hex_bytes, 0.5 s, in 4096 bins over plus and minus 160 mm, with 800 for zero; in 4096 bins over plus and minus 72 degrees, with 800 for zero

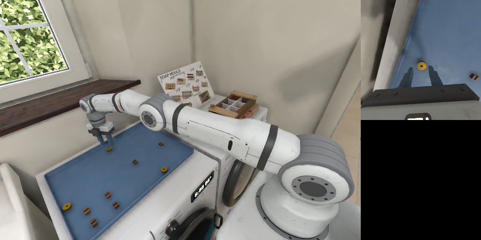R -408 520 628, -2 100 0, 97 2 -22, 40. Base. Camera 1424, -4 54 84, 100 7 0

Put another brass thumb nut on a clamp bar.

7FF8198EF7F680C846A38800800800
